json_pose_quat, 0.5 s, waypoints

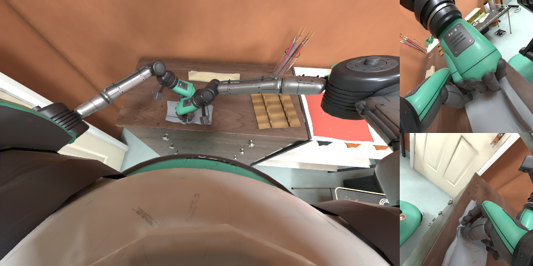R 354 117 168, 1 -1 -100, -8 100 -1, 1, tips 13 36 125, 21 52 126, 3 52 126, -13 48 122, -28 49 109. L 437 123 168, 0 0 -100, -8 100 0, 2, tips 15 -36 125, 21 -52 126, 4 -54 125, -13 -47 122, -28 -49 109. Base. Head 9 66. Camera 70 9 721, 38 6 -92, 15 -99 0
{"right": {"position": [0.354, 0.117, 0.168], "rotation": [0.006, -0.039, 0.999, -0.004], "gripper": 0.001, "thumb": [0.013, 0.036, 0.125], "index": [0.021, 0.052, 0.126], "middle": [0.003, 0.052, 0.126], "ring": [-0.013, 0.048, 0.122], "little": [-0.028, 0.049, 0.109]}, "left": {"position": [0.437, 0.123, 0.168], "rotation": [0.000, 0.039, -0.999, 0.002], "gripper": 0.002, "thumb": [0.015, -0.036, 0.125], "index": [0.021, -0.052, 0.126], "middle": [0.004, -0.054, 0.125], "ring": [-0.013, -0.047, 0.122], "little": [-0.028, -0.049, 0.109]}, "base": [0.000, 0.000, 0.000], "head": [0.150, 1.148]}

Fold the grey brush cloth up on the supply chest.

{"right": {"position": [0.353, 0.116, 0.205], "rotation": [0.000, -0.040, 0.999, -0.002], "gripper": 0.000, "thumb": [0.016, 0.051, 0.121], "index": [0.021, 0.045, 0.123], "middle": [0.004, 0.047, 0.124], "ring": [-0.013, 0.047, 0.121]}, "left": {"position": [0.439, 0.124, 0.205], "rotation": [0.003, 0.035, -0.999, 0.002], "gripper": 0.000, "thumb": [0.017, -0.049, 0.121], "index": [0.020, -0.044, 0.123], "middle": [0.004, -0.051, 0.124], "ring": [-0.013, -0.048, 0.122], "little": [-0.027, -0.049, 0.109]}, "head": [0.147, 1.147]}
